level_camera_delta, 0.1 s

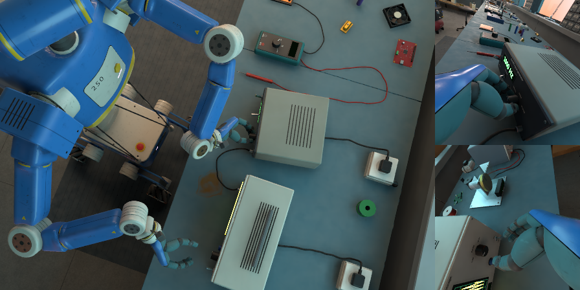R -87 1236 -38, 87 49 0, -29 50 -82, 44, tips 15 17 124, 21 76 125, 4 77 126. L 104 1325 343, 79 57 -24, -18 -16 -97, 14, tips 15 -33 124, 21 -63 126, 4 -61 125. Base. Camera 1374, -1 97 23, 100 1 0

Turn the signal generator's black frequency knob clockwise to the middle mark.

R500500500500500500501t500500500i500500500m500500500 L500500499522500496486t502470487i499522491m501509496 B500500500
